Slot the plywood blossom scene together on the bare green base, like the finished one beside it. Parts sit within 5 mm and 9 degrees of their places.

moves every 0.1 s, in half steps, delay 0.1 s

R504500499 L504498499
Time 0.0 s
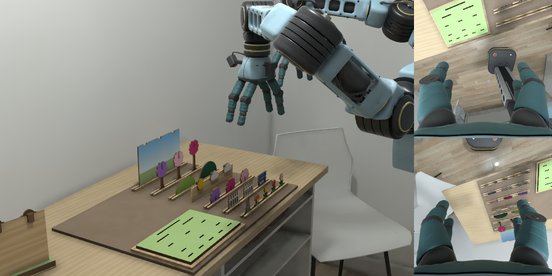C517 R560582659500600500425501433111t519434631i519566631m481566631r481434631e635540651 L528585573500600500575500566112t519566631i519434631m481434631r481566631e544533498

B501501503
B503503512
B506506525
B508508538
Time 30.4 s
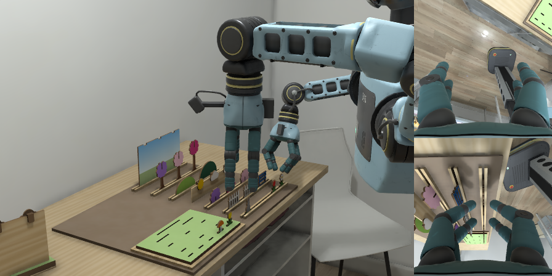C517 R553648654480592467586500448022t518481631i519519631m481519631r481481631e639582665 L515585481500600500510500599112t519566631i519434631m481434631r481566631e577532436

hold
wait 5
R501498496
hold
hold
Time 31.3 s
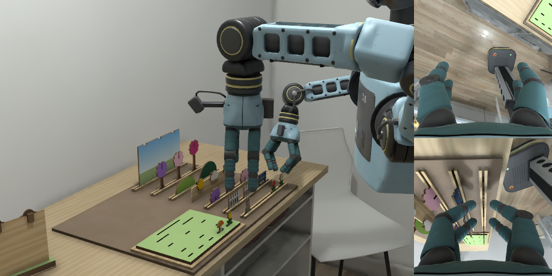C517 R553648654480593468586500448022t518481631i519519631m481519631r481481631e639582665 L515585481500600500510500599112t519566631i519434631m481434631r481566631e577532436

hold
hold
R501510496t500504500i500495500m500496500r500504500
R501522496
R501528496t500504500i500495500
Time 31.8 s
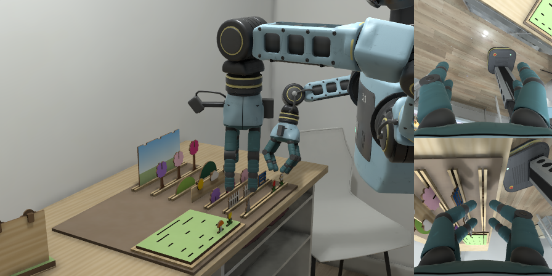C517 R553649654480593468586500448018t518483631i519517631m481517631r481482631e639582665 L515585481500600500510500599112t519566631i519434631m481434631r481566631e577532436

R502526498t500504500i500495500m500496500r500504500
R502520498t500504500i500495500r500504500
R502516500t500504500i500495500m500496500r500504500
Rt500504500i500495500m500496500r500504500
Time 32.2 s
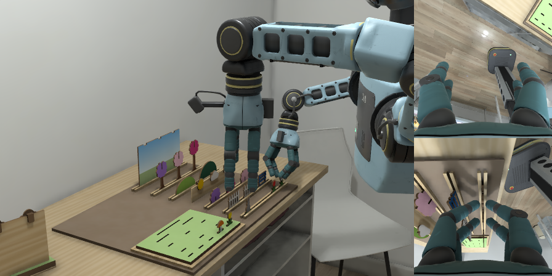C517 R553653653480593468586500448007t518488631i519511631m481513631r481487631e638581666 L515585481500600500510500599112t519566631i519434631m481434631r481566631e577532436

Rt500505500i500495500r500504500
Rt500505500i500495500m500496500r500504500
Rt500499500i500500499m500496501r500504501
Ri500500499r500504500
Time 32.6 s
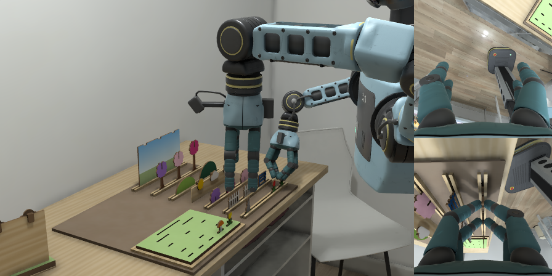C517 R553654653480593468586500448001t518492632i519509632m481509631r481491631e637581666 L515585481500600500510500599112t519566631i519434631m481434631r481566631e577532436

Rt500501499i500497499m500498500r500502500
Rt500513495i500482492m500486492r500514492
R502496500t500522489i500469481m500472482r500527482
R502488500t500527483i500461470m500465472r500535472
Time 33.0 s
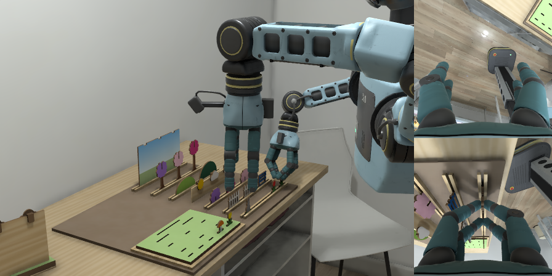C517 R553654653480593468586500448000t518492631i519507631m481506630r481494630e637581666 L515585481500600500510500599112t519566631i519434631m481434631r481566631e577532436

R502472498
R501450496e511506492
R496430490e509508492
R483422468
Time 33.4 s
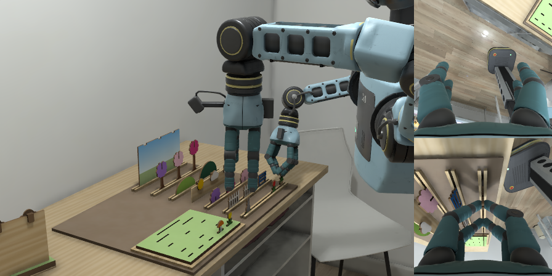C517 R553649653480593468586500448000t518493630i519507631m481505630r481495630e638581665 L515585481500600500510500599112t519566631i519434631m481434631r481566631e577532436

R466426441
R451442411
R440456390
R432472379e404484544
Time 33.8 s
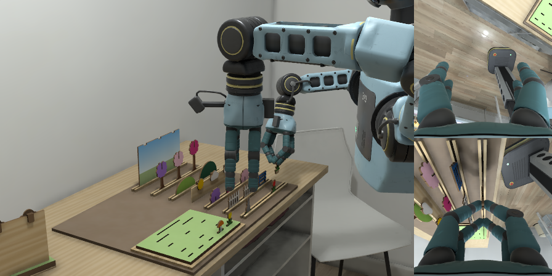C517 R548638644481593468585500448000t518493630i519507631m481505630r481495630e636581667 L515585481500600500510500599112t519566631i519434631m481434631r481566631e577532436

R429480376e381482541
R429488374
R431490373
R431494371
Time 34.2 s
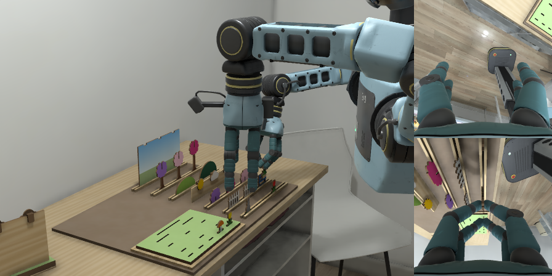C517 R536635626481593469585500448000t518493630i519507631m481505630r481495630e619578674 L515585481500600500510500599112t519566631i519434631m481434631r481566631e577532436

R431496371
R429498370
R429502370
R430504369e338468447
